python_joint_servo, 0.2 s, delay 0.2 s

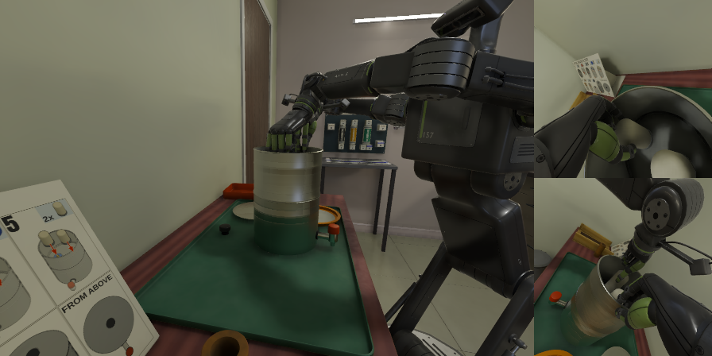R joints 115 76 -110 128 83 -39 17, 437 -198 280, 20 17 -97, 73 63 26, 0, tips 15 41 124, 24 53 126, 6 54 125, -10 43 56, -22 42 51. L joints 98 -8 -92 69 62 -94 96, 542 -104 257, 0 0 -100, -94 -35 0, 30, tips 15 -15 124, 15 -76 125, 7 -44 74, -10 -40 66, -21 -39 60. Torso joints 470. Base. Camera 766 503 359, -28 -93 -23, -96 28 1
right.servo_j([2.015, 1.320, -1.927, 2.239, 1.456, -0.679, 0.303])
right.gripper.move(0.000)
right.move_thumb(0.015, 0.041, 0.124)
right.move_index(0.024, 0.053, 0.126)
right.move_middle(0.006, 0.054, 0.125)
right.move_ring(-0.010, 0.043, 0.056)
right.move_little(-0.022, 0.042, 0.051)
left.servo_j([1.711, -0.133, -1.604, 1.203, 1.077, -1.639, 1.668])
left.gripper.move(0.030)
left.move_thumb(0.015, -0.015, 0.124)
left.move_index(0.015, -0.076, 0.125)
left.move_middle(0.007, -0.044, 0.074)
left.move_ring(-0.010, -0.040, 0.066)
left.move_little(-0.021, -0.039, 0.060)
torso.move(0.470)
base.move(0.000, 0.000, 0.000)

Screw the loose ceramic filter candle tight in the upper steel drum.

right.servo_j([2.011, 1.321, -1.930, 2.239, 1.452, -0.675, 0.302])
right.move_thumb(0.018, 0.065, 0.113)
right.move_index(0.020, 0.038, 0.119)
right.move_middle(0.005, 0.040, 0.118)
right.move_ring(-0.011, 0.042, 0.056)
right.move_little(-0.021, 0.042, 0.051)
left.servo_j([1.673, 0.089, -1.561, 1.405, 1.125, -1.249, 1.042])
left.gripper.move(0.012)
left.move_thumb(0.016, -0.033, 0.122)
left.move_index(0.017, -0.060, 0.122)
left.move_middle(0.007, -0.044, 0.071)
left.move_ring(-0.010, -0.040, 0.063)
left.move_little(-0.021, -0.039, 0.057)
